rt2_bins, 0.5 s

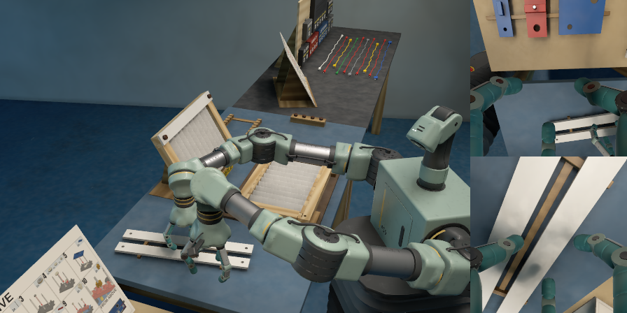R 629 -242 882, -1 0 -100, 36 93 -1, 66, tips 0 -41 146, 35 20 147, -35 20 146. L 587 42 1031, 0 0 -100, 100 -4 0, 68, tips 0 42 147, 37 -21 146, -36 -21 146. Base. Camera 681 992 1886, -14 -86 -50, -99 16 0

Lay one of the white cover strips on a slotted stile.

0 133 130 128 128 128 129 137 128 128 128 128 128 128 128 128 128 128 128 128 128 128 128 132 128 128 128 128 128 128 128 128 128 128 128 128
